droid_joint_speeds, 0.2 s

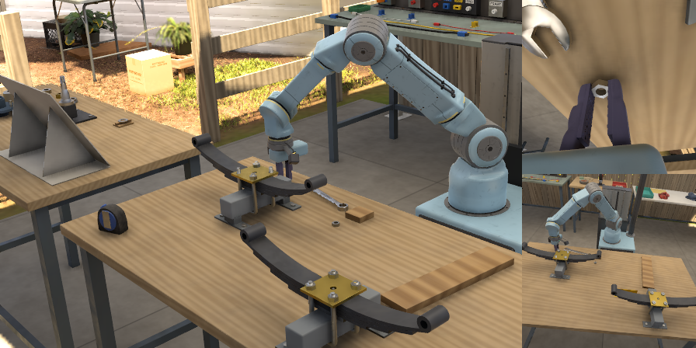R joints 29 40 -32 102 14 53 7, 384 -402 20, 0 0 -100, 99 -11 0, 16. Torso joints 474. Camera 1645 1115 824, -57 -73 -37, -77 64 -7

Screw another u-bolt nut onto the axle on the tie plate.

[-0.05, -0.12, -0.07, -0.05, -0.15, 0.19, 0.02, 1.00, 0.000]
